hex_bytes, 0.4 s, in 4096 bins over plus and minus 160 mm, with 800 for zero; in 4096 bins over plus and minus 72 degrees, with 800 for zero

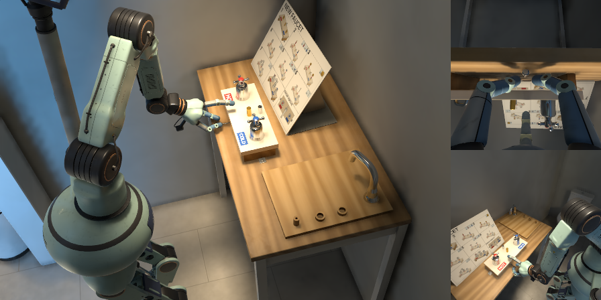R -137 1289 1280, 77 62 17, 11 -39 91, 65, tips 0 -19 146, 18 10 146, -70 41 147. Base. Camera 1323, -7 75 66, 100 9 0

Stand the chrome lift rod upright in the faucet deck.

8537CF8818287FD8128BE800800800800800800800800800800800800
